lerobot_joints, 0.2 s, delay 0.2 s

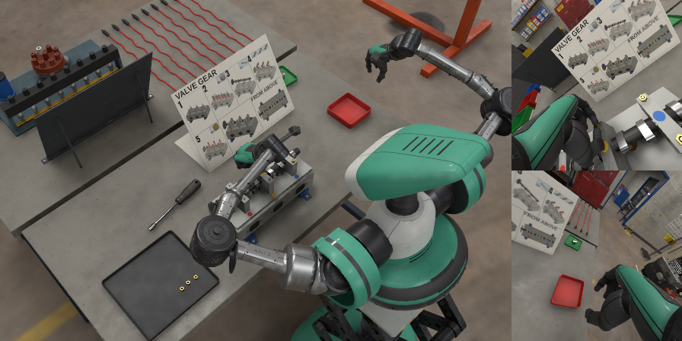R joints 123 87 -89 114 -102 86 -140, 472 -400 252, -1 0 -100, 97 -26 -1, 22, tips 15 21 124, 16 72 125, 6 44 74, -10 40 66, -21 39 60. L joints 122 45 -105 120 69 -77 83, 494 97 153, -1 -1 -100, -100 -8 1, 0, tips 17 -36 106, 19 -55 108, 6 -45 63, -11 -43 56, -22 -42 51. Torso joints 227. Base. Camera -256 697 1404, 47 -38 -80, -65 -76 -2
{"right_j1.pos": 123.1, "right_j2.pos": 86.7, "right_j3.pos": -88.8, "right_j4.pos": 113.8, "right_j5.pos": -102.5, "right_j6.pos": 85.6, "right_j7.pos": -139.7, "right_grip.pos": 23, "right_thumb_x.pos": 15.2, "right_thumb_y.pos": 20.7, "right_thumb_z.pos": 124.3, "right_index_x.pos": 15.6, "right_index_y.pos": 72.4, "right_index_z.pos": 125.1, "right_middle_x.pos": 6.1, "right_middle_y.pos": 43.7, "right_middle_z.pos": 74.0, "right_ring_x.pos": -9.6, "right_ring_y.pos": 39.8, "right_ring_z.pos": 66.3, "right_little_x.pos": -20.8, "right_little_y.pos": 39.1, "right_little_z.pos": 60.0, "left_j1.pos": 121.7, "left_j2.pos": 44.9, "left_j3.pos": -104.7, "left_j4.pos": 119.8, "left_j5.pos": 69.2, "left_j6.pos": -76.8, "left_j7.pos": 82.8, "left_grip.pos": 0, "left_thumb_x.pos": 17.1, "left_thumb_y.pos": -35.6, "left_thumb_z.pos": 105.7, "left_index_x.pos": 18.6, "left_index_y.pos": -55.4, "left_index_z.pos": 108.2, "left_middle_x.pos": 6.4, "left_middle_y.pos": -44.9, "left_middle_z.pos": 62.9, "left_ring_x.pos": -10.5, "left_ring_y.pos": -42.5, "left_ring_z.pos": 55.8, "left_little_x.pos": -21.9, "left_little_y.pos": -42.2, "left_little_z.pos": 51.0, "t1.pos": 226.6, "forward.pos": 0.0, "left.pos": 0.0, "turn_left.pos": 0.0}

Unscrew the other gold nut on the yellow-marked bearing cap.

{"right_j1.pos": 123.0, "right_j2.pos": 86.8, "right_j3.pos": -88.8, "right_j4.pos": 113.7, "right_j5.pos": -102.4, "right_j6.pos": 85.4, "right_j7.pos": -139.8, "right_grip.pos": 23, "right_thumb_x.pos": 15.2, "right_thumb_y.pos": 20.8, "right_thumb_z.pos": 124.3, "right_index_x.pos": 15.6, "right_index_y.pos": 72.5, "right_index_z.pos": 125.1, "right_middle_x.pos": 6.1, "right_middle_y.pos": 43.7, "right_middle_z.pos": 74.0, "right_ring_x.pos": -9.7, "right_ring_y.pos": 39.7, "right_ring_z.pos": 66.2, "right_little_x.pos": -20.6, "right_little_y.pos": 39.1, "right_little_z.pos": 60.1, "left_j1.pos": 123.7, "left_j2.pos": 24.7, "left_j3.pos": -107.9, "left_j4.pos": 104.3, "left_j5.pos": 83.1, "left_j6.pos": -103.1, "left_j7.pos": 130.5, "left_grip.pos": 0, "left_thumb_x.pos": 19.0, "left_thumb_y.pos": -42.5, "left_thumb_z.pos": 102.5, "left_index_x.pos": 20.1, "left_index_y.pos": -48.0, "left_index_z.pos": 104.1, "left_middle_x.pos": 6.4, "left_middle_y.pos": -44.7, "left_middle_z.pos": 63.1, "left_ring_x.pos": -10.8, "left_ring_y.pos": -42.8, "left_ring_z.pos": 55.4, "left_little_x.pos": -21.3, "left_little_y.pos": -41.3, "left_little_z.pos": 51.7, "t1.pos": 226.8, "forward.pos": 0.1, "left.pos": -0.2, "turn_left.pos": 0.0}
